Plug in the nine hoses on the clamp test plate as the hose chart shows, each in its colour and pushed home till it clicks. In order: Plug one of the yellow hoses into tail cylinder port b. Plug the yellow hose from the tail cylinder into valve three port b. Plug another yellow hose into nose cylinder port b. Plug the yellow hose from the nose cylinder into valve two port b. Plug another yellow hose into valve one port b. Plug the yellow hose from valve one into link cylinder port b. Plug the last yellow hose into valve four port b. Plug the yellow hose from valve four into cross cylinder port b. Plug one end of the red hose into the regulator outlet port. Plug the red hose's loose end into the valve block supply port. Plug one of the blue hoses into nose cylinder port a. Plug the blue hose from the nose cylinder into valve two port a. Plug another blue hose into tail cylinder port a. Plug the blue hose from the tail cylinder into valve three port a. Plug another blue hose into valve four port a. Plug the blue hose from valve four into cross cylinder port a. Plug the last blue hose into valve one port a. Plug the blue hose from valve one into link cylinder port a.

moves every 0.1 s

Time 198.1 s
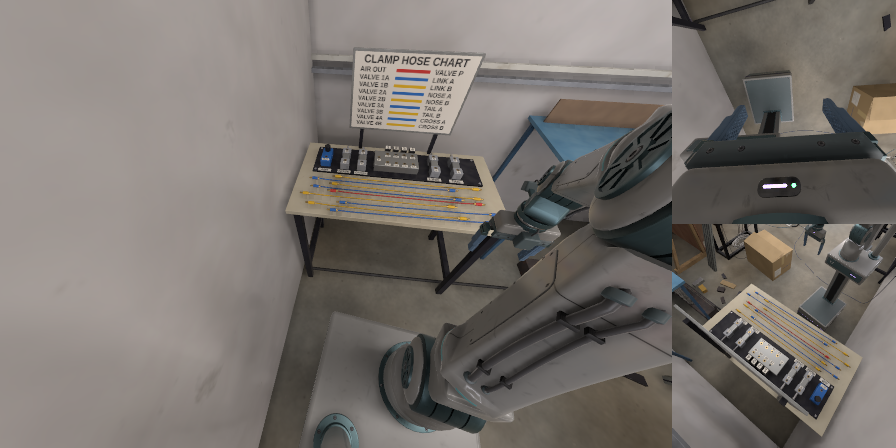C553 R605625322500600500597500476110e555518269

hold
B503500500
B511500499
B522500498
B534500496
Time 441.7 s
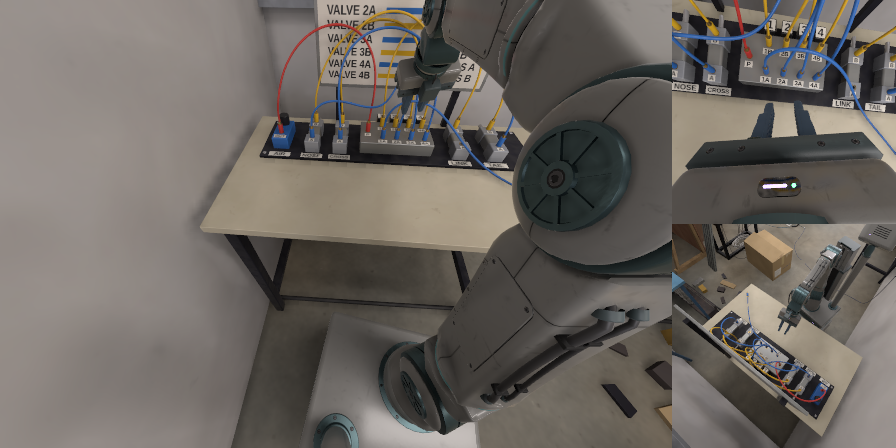C553 R550565389507586550599487508028e544518272

R542496478484493494500
R548503480484493494500
R551507481484493494500
R550509482485493495497
R550510482486494495500e502505519
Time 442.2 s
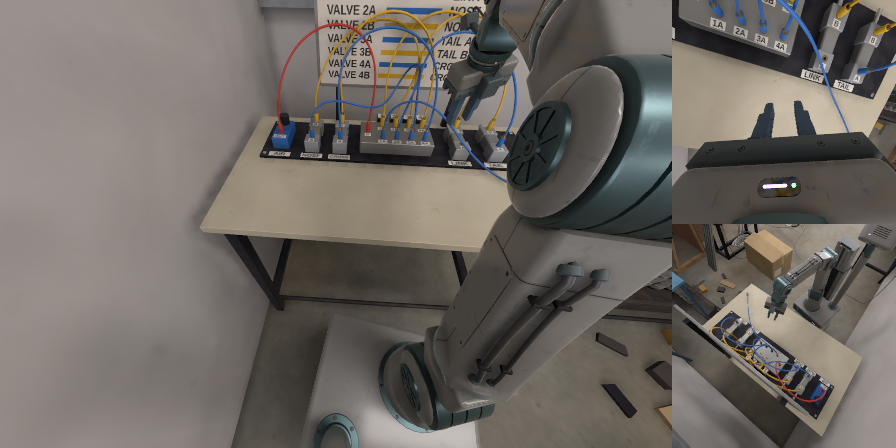C553 R575566378512596524595482525028e546519279

R550509481486494494500
R548509482485493494500
R550509481485493494500
R551509481486494494500
R550508481486494494500
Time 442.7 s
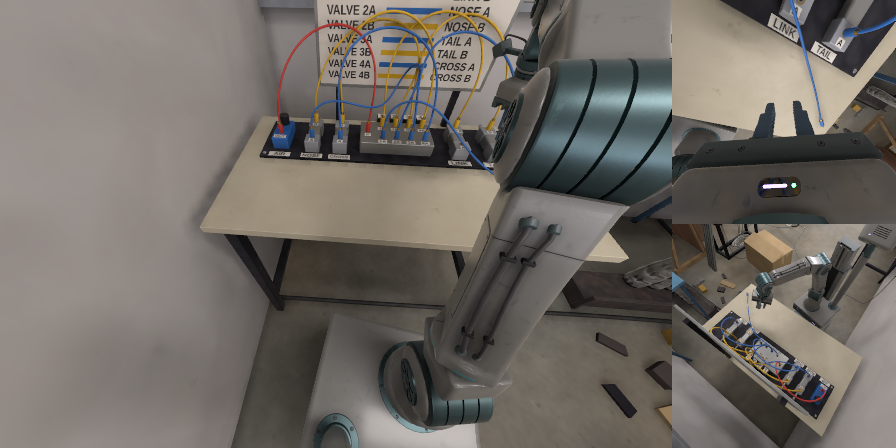C553 R604572366521598498588482543025e550523290

R550508482485494495500
R550509482485494495500
R550511482486493494500
R548514481486493494500
R545519482485493494500
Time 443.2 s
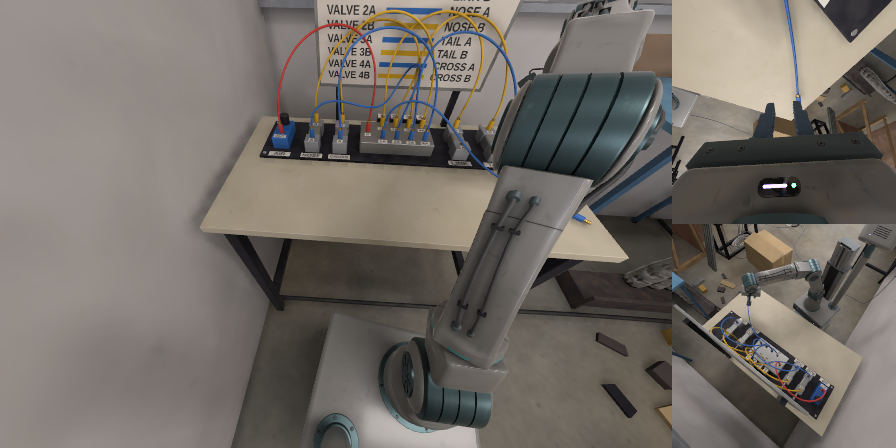C553 R631578356532591475580488558025e557529301

R541526483484493493500
R535533484485493493500e503512519
R529537486486493494500
R523539488487494494500
R517533490489495495500
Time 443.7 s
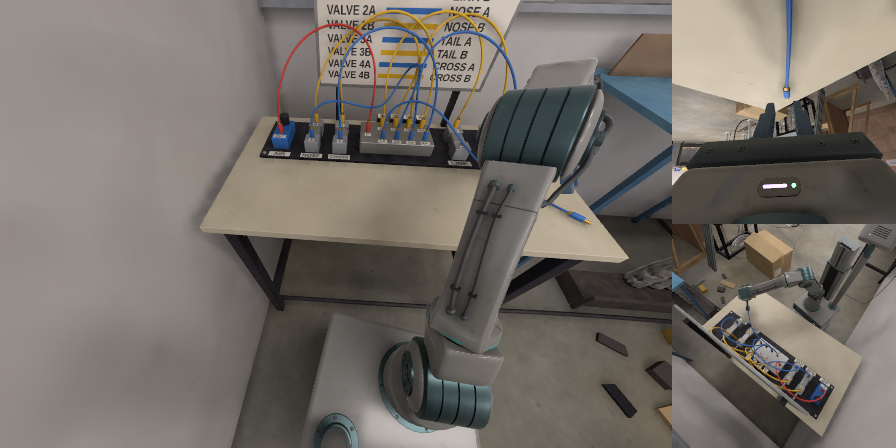C553 R647596348545578456572497569025e560535310

R510522494493497497500
R505512497496498498500
R503506498
R501503499
hold
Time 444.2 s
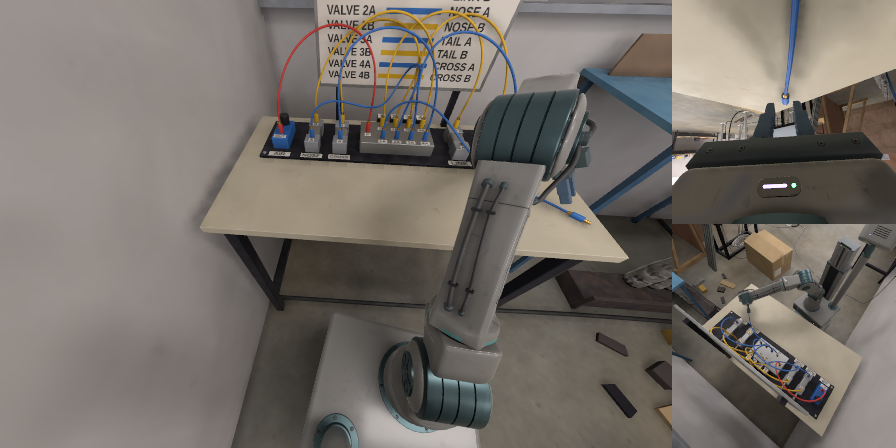C553 R649601346548574453570500571025e561538314

hold
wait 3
R506501495500501500500
R513503489500502500500
R518505485500503500500
R518507483500504500500
